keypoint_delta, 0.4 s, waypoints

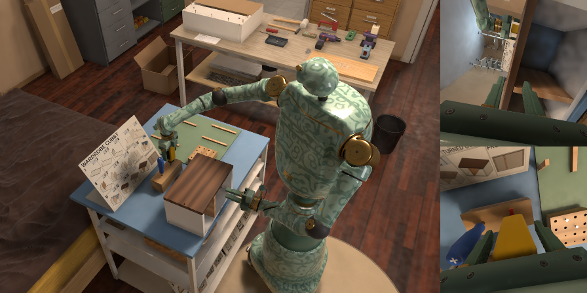R -261 1404 1425, -2 100 3, 46 -2 89, 75. L 37 1379 1139, -90 0 44, 0 100 1, 34. Base. Camera 1562, 0 69 72, 100 0 0

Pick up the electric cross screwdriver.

R500500499533498566466501436 L500500500 B500500500
